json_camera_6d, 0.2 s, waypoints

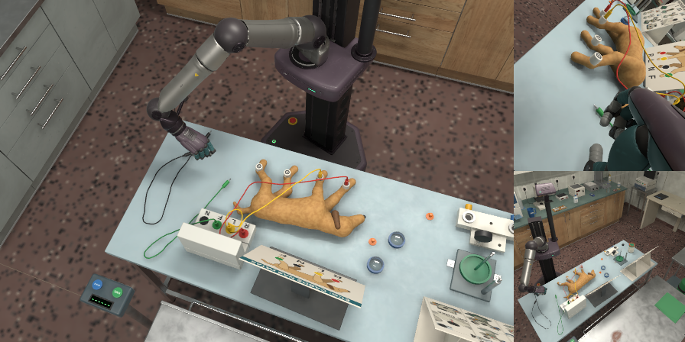R -194 -63 1707, 8 53 84, 90 33 -30, 14, tips 17 27 107, 17 67 108, 6 44 74, -10 40 66, -21 39 59. Camera 1547, -7 -47 -88
{"arm": {"position": [-0.194, -0.063, 1.707], "rotation": [0.439, -0.776, 0.452, 0.895, 0.334, -0.295], "gripper": 0.014, "thumb": [0.017, 0.027, 0.107], "index": [0.017, 0.067, 0.108], "middle": [0.006, 0.044, 0.074], "ring": [-0.010, 0.040, 0.066], "little": [-0.021, 0.039, 0.059]}}

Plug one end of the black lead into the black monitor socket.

{"arm": {"position": [-0.202, -0.089, 1.733], "rotation": [0.474, -0.844, 0.251, 0.866, 0.395, -0.308], "gripper": 0.014, "thumb": [0.017, 0.026, 0.107], "index": [0.017, 0.067, 0.108], "middle": [0.006, 0.044, 0.075], "ring": [-0.010, 0.041, 0.066], "little": [-0.021, 0.039, 0.059]}}
